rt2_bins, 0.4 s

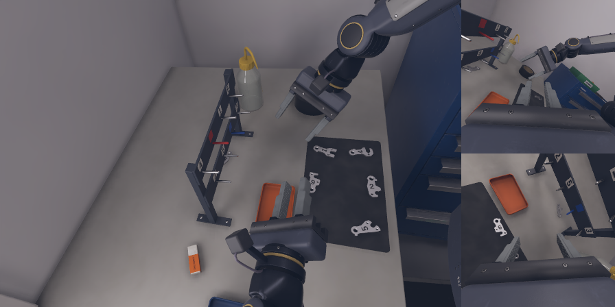R 455 -374 135, 51 12 -85, 79 -47 40, 76. L 460 -167 196, -16 -99 -7, -84 10 54, 26. Camera 472 96 631, 20 -60 -78, -98 -12 -15

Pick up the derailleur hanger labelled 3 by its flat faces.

0 136 128 109 134 142 72 78 128 128 128 128 128 128 194
